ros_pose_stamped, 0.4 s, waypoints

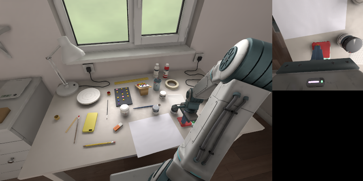R 362 -235 777, 0 0 -100, 100 -1 0, 0. Base. Head -11 42. Camera 5 134 1421, 72 -14 -67, -20 -98 0
pose: {position: {x: 0.3625, y: -0.2350, z: 0.7774}, orientation: {x: -0.709, y: -0.705, z: 0.000, w: 0.000}}
gripper: {position: 0.0000}
base: {forward: 0.0000, left: 0.0000, turn_left: 0.000}
head: {pan: -0.197, tilt: 0.740}

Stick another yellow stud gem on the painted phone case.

pose: {position: {x: 0.3865, y: -0.2059, z: 0.8107}, orientation: {x: -0.709, y: -0.705, z: 0.000, w: 0.001}}
gripper: {position: 0.0150}
base: {forward: 0.0001, left: 0.0000, turn_left: 0.000}
